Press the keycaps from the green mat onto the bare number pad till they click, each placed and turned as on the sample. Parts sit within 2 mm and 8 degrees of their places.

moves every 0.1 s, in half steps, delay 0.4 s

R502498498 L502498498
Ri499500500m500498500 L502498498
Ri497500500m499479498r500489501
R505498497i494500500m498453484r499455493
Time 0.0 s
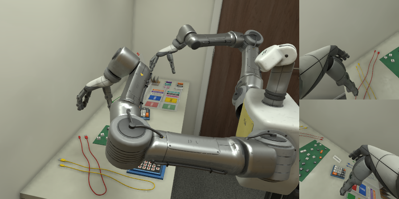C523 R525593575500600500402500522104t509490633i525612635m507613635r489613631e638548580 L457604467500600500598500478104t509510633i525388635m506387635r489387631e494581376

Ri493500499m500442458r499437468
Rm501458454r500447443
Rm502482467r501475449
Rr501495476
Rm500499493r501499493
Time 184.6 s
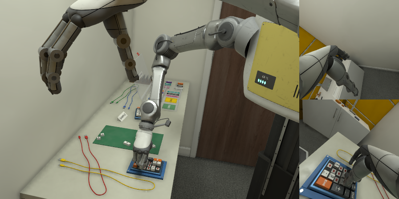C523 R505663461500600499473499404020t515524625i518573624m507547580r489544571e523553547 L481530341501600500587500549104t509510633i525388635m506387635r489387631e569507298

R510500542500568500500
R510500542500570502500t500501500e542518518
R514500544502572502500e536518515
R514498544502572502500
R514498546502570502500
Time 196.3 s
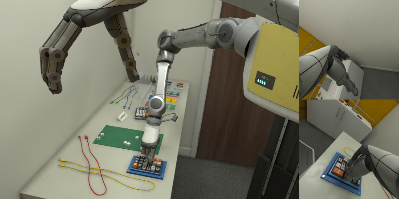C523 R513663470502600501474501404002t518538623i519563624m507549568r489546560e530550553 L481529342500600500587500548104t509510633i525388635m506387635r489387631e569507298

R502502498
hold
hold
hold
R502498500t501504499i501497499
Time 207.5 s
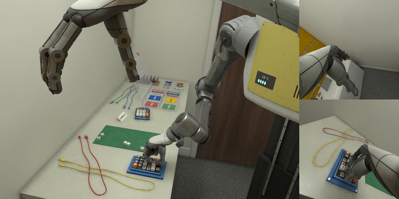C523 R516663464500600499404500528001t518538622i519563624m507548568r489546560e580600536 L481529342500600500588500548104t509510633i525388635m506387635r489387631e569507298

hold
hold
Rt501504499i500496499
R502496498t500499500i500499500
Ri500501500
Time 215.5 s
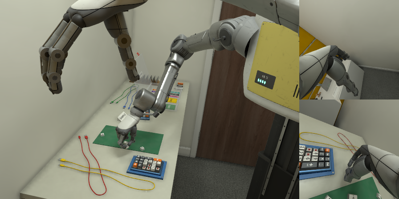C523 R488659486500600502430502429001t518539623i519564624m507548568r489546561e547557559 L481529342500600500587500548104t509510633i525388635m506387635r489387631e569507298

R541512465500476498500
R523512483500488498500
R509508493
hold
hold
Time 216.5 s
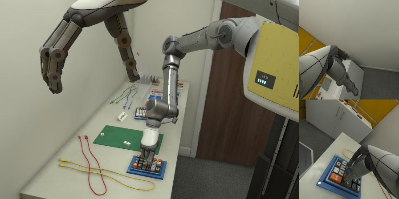C523 R513662466501600502473502404001t518539623i519564624m507548568r489546561e537557554 L481529342500600500588500548104t509510633i525388635m506387635r489387631e569507298

R504506501
R502506498500500500500
hold
R502500498
hold
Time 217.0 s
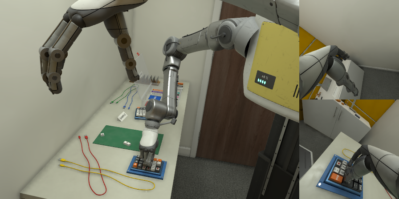C523 R512664466504600499470501405001t518539623i519564624m507548568r489546561e538558554 L481529342500600500587500548104t509510633i525388635m506387635r489387631e569507298

hold
Rt501504499i501496498
R502496500t500499500i500499500
R502494500i500501500
R502494498
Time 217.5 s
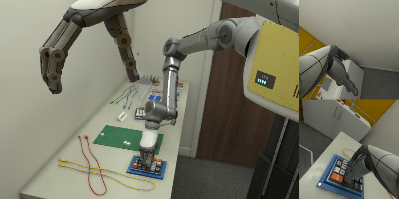C523 R512665466504600499470501405001t518539622i519563624m507548568r489546561e538559554 L481529342500600500587500548104t509510633i525388635m506387635r489387631e569507298

R501490494t500498500i500502500m500500501r500500501
R498488488498500502500t499495500i499505500m500499506r500498505
R493490481485500508500t499494500i499505500m500500506r500499506
R491496481476500515500m500500507r500499506
R497502490482500514500m500500506r500499506
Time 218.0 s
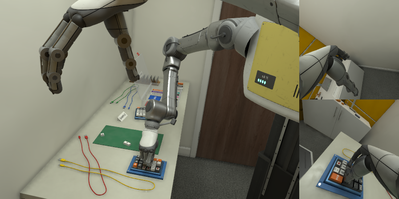C523 R512664465504600499470501405002t518538622i519564624m507548568r489546561e537559554 L481529342500600500587500548104t509510633i525388635m506387635r489387631e569507298

R500508498m500500505
R502516498
R500522498
R502522498
R502524500
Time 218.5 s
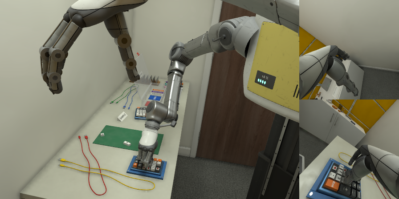C523 R510663461496599487471487405010t517532622i518570624m507547578r489543569e546565555 L482529342500600500587500548104t509510633i525388635m506387635r489387631e569507298

hold
hold
Rt499497505
hold
R502516498t498494506i499503499
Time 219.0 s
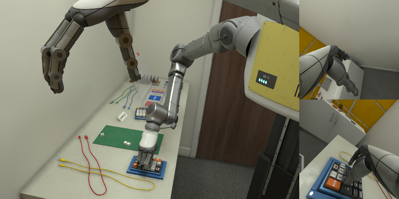C523 R510665461496599488471487405009t517533619i518570624m507547580r489543571e546567554 L482529342500600500588500548104t509510633i525388635m506387635r489387631e569507298

R501496494513500496500t498493506
R499474494527502492500t498492506e412446482
R491466505521510493500t498491504i500501500e437448491
R487470518508520497500t500498499
R479482535500536500500t501502497
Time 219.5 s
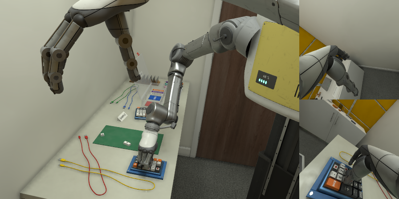C523 R510665461497599489471489405010t517533620i518571624m507547580r489543571e546566554 L482529342500600500588500548104t509510633i525388635m506387635r489387631e569507298

R465492550500552502500t501504497
R453498558500562502500
R447500559500566500500
R443500559502568500500
R445500559502568502500
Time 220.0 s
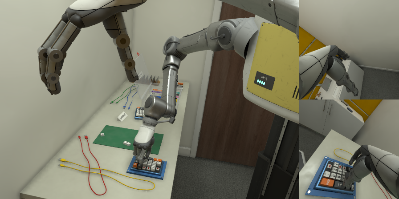C523 R506660465501600501457502410018t516526624i518573623m507547580r489543571e538558555 L481530341501600500588500548104t509510633i525388635m506387635r489387631e569507298

R447498561502568502500e539536495
R449498562502568502500e528536490
R445498559502568502500e519540482
R445500559502568502500e511544477
R445498559502568502500
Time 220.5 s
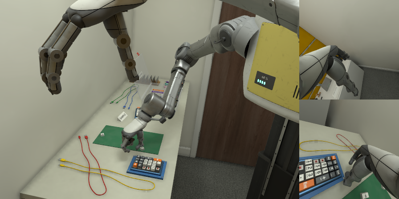C523 R492660480503600500414502449015t516529622i518573623m507547580r489543571e554566558 L481530341501600500587500548104t509510633i525388635m506387635r489387631e569507298

R447498559502568500500
R448498557502566500500
R447498559502568500500e477544462
R448500557504568501500e470544457
R446502557504568501500e463544450
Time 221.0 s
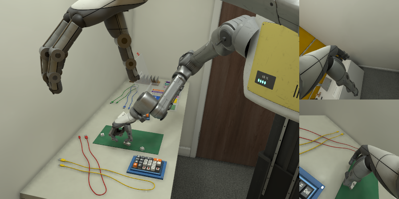C523 R478660496502600499400502507015t516529622i518573623m507547580r489543571e559575555 L481529342500600500587500548104t509510633i525388635m506387635r489387631e569507298

R445508559502568500500e455544443
R446516557502566500500e450542438
R450522554502564500500e444538436
R453522548502558500500
R465518535502544500500
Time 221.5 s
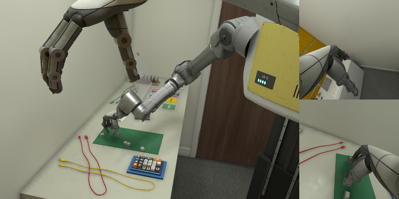C523 R464660512502600498422503563015t516529622i518573623m507547580r489543571e554585546 L481529342500600500587500548104t509510633i525388635m506387635r489387631e569507298

R479514523504528501500
R491508509502514500500
R498502502
hold
R502498498502500502500
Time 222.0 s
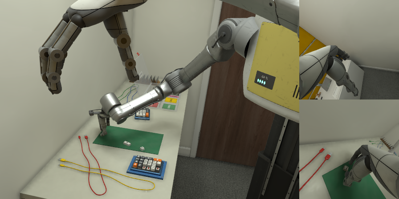C523 R451666526501600497467503594015t516529622i518573623m507547580r489543571e542593531 L481530342500600500588500548104t509510633i525388635m506387635r489387631e569507298

hold
hold
R502506498500490500500t500502500i500499500
R502512498500484500500t501505500i500495500
R504512501500488500500t501505500
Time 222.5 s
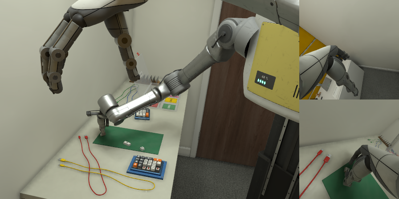C523 R450667527500600498471502596015t516529622i518573623m507547580r489543571e540594529 L481529342500600500587500548104t509510633i525388635m506387635r489387631e569507298

R502506500t501505500i501495500
Rt501505500i501495500
R502498498t501505500i501495500
Rt501505500i500495500
Rt501505500i500495500
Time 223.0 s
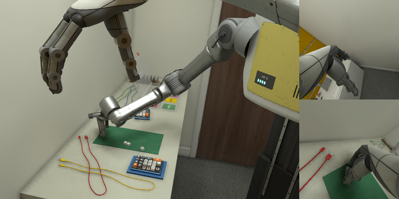C523 R450670527501600499464502593009t517533622i518569624m507547580r489543571e541594529 L481529342500600500587500548104t509510633i525388635m506387635r489387631e569507298

Rt500502499i500499499
Rt500505498i501496498m500500499r500500499
Ri501495497m500500496r500500497
Rt501506498
Ri501494498m500500497r500500497
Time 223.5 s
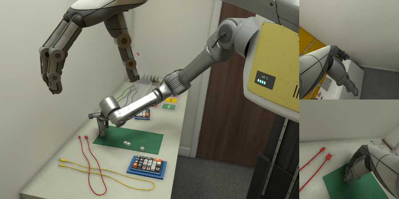C523 R450670527501600498464502593001t518538623i519564624m507547580r489543571e541594529 L481529342500600500587500548104t509510633i525388635m506387635r489387631e569507298

Rt500507497i501493497m500500497r500500497
Rt500507497m500500497r500500497
R502494500
R502486498t500508498m500500497r500501497
R502476498500498500500
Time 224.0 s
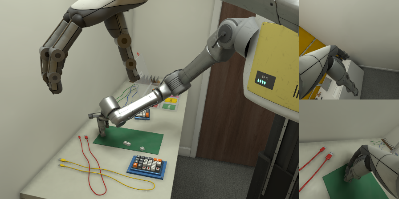C523 R450670527501600498464502593001t518538622i519564624m507547575r489543567e541594529 L481529342500600500587500548104t509510633i525388635m506387635r489387631e569507298

R507466495500490500500t500507498m500500497r500501497
R512460488500480500500
R521460479500462500500t500507497m500501497r500501498e524470546
R528466472500448500500e530460557
R533480466500438500500e534460557
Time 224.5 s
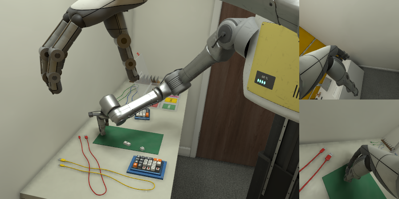C523 R450667527501600498462502593001t518539623i519563624m507547571r489544563e542594530 L481529342500600500588500548104t509510633i525388635m506387635r489387631e569507298

R534492462498432500500t500507497r500502499e533460551
R536498461498432500500e530458547
R536498463498430500500e522454544
R536498463498430500500e517452541
R536498463498432500500t500507497e507450535
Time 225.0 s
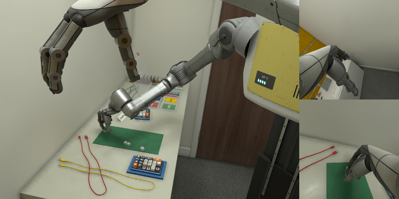C523 R455660521501600500432501574001t518539623i519564624m507548568r489545561e549586543 L481529342500600500587500548104t509510633i525388635m506387635r489387631e569507298

R536498463498432500500t500507497e500448530
R536498463498430500500t500507497e492446527
R534498462498430502500t500507497e483446522
R534498462498432500500t500507497e473446516
R536498463498432500500t500507497e464446511
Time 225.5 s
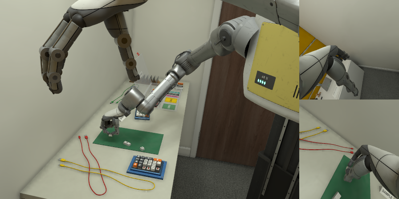C523 R464660511502600501401502515001t518539622i519563624m507548568r489547560e555574554 L481529342500600500587500548104t509510633i525388635m506387635r489387631e569507298

R536496463498432500500t500507498
R534498462498430500500t500507498
R534498462498430498500t500507498
R534498462498430498500t500507497
R534496462498432500500t500507497
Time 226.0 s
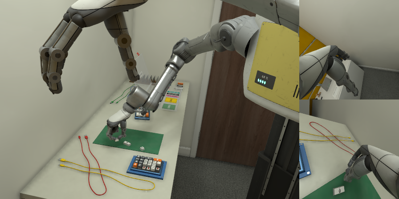C523 R473660501501600502411502454001t518539622i519564624m507548568r489547560e550560559 L481530342500600500587500548104t509510633i525388635m506387635r489387631e569507298

R534496462498432500500t500507497
R535496465500432498500t500507497
R533496466500430498500t500507497
R533496466500430498500t500507497
R535496465500432498500t500507497
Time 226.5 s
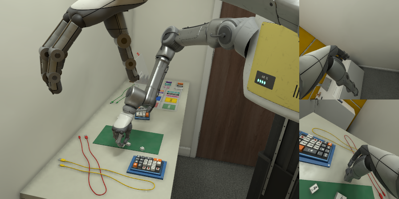C523 R481660491500600502449502414001t518539622i519563624m507548568r489547560e535547556 L481529342500600500587500548104t509510633i525388635m506387635r489387631e569507298

R536496463500432498500t499507498
R534498462500430498500t499507498
R533498464500430498500t499507498
R534498462500430498500t499507497
R534498462502430498500t499507497
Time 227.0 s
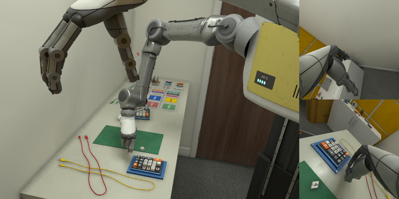C523 R490660481499600502514502401001t518539622i519563624m507548568r489547560e516538545 L481530342500600500587500548104t509510633i525388635m506387635r489387631e569507298

R532498462502430498500t499507497
R532498462502432500500t499507497
R532502462502434500500t499507497
R529506466502440498500t499507497
R520508474502454498500t499507497
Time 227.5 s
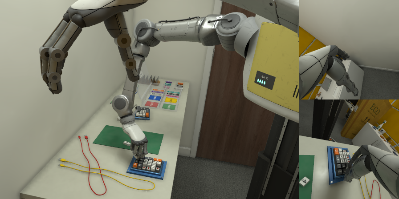C523 R499660472498600501569502428001t518539623i519563624m507548568r489547560e503538531 L481529342500600500587500548104t509510633i525388635m506387635r489387631e569507298

R512508484500470500500t499507497
R507506493500486500500t499507497
R504502499t499507498
R502500498t499507498
Rt499507497
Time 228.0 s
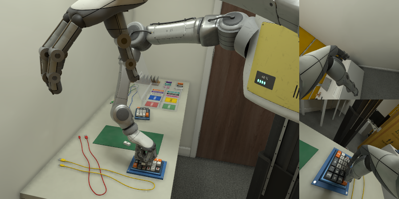C523 R506661464498600500595502470001t518539622i519563624m507548568r489547560e493541515 L481530341500600500587500548104t509510633i525388635m506387635r489387631e569507298

Rt499507497
Rt499507497
Rt499507497
R502500498501502504500t499507497
R502502498503502506500t499507497
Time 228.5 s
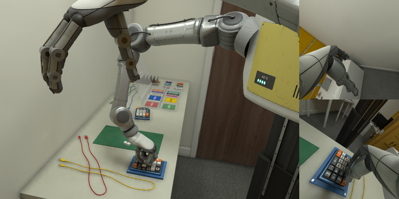C523 R506662463498600500596502474001t518539623i519563624m507548568r489547560e492542513 L481529342500600500588500548104t509510633i525388635m506387635r489387631e569507298

R504504499501502504500t499507498
R502506498t499507498
R502508500t499507497
R502506500t499507497
Rt499507497
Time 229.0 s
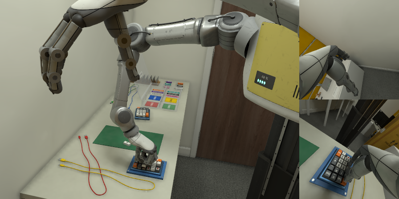C523 R506663463496600501596504473001t518538622i519563624m507548568r489547560e491541512 L481529342500600500587500548104t509510633i525388635m506387635r489387631e569507298

Rt499507497
Rt499507497
Rt499507497
Rt499506498i501495498
Rt500502499i501498499
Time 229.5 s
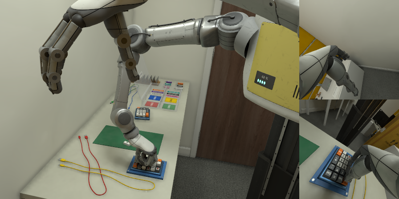C523 R506665463496600501596504472001t518538622i519563624m507548568r489547560e492543512 L481529342500600500587500548104t509510633i525388635m506387635r489387631e569507298

R502496498t500499500i500501500
hold
R504494499t500498500
R508490497t499496500i499504500m500499504r500498504
R513488494500500498500t499494500i499505500m500498507r500499505
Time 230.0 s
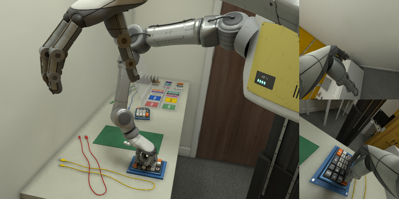C523 R506665463496600501596504472001t518538622i519563624m507548568r489547560e492543512 L481529342500600500587500548104t509510633i525388635m506387635r489387631e569507298

R520490489495500481500m500498508r500499506
R520496485489500466500m499500507r500499506
R516502490492500473500i500501500m499501505r500499505
R507508495m500500502r500498504
R505514497498500498500m500500502r500499503
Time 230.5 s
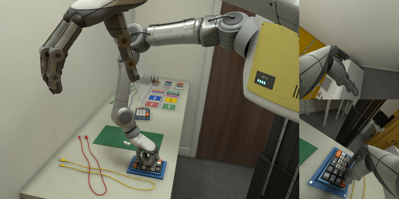C523 R508663462498600501596502472008t517533622i518568624m507547573r489546564e491542512 L481529342500600500587500548104t509510633i525388635m506387635r489387631e569507298

R504520499
R504522501
R504522501
R504520503t499497503
hold
